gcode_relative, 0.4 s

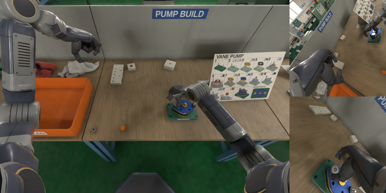R 533 -169 101, -1 -1 -100, 97 26 -1, 57, tips 12 5 124, 23 77 125, 7 77 125, -10 40 66, -21 39 60. L 542 216 382, 0 0 -100, -77 64 -1, 17, tips 17 -24 107, 17 -70 108, 6 -44 75, -10 -40 66, -21 -39 59. Base. Head 0 53. Camera 108 -1 706, 60 0 -80, 0 -100 0

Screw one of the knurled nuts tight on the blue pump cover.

T1 G91 G1 X8.2 Y9.5 Z-0.5 A0.0 B0.0 C0.0 S42.5
T1 M100 (thumb) 1.5 8.1 0.1
T2 G91 G1 X-0.1 Y0.5 Z-0.1 A0.0 B0.0 C0.0 S17.1
M100 (base) -0.3 0.0 0.0
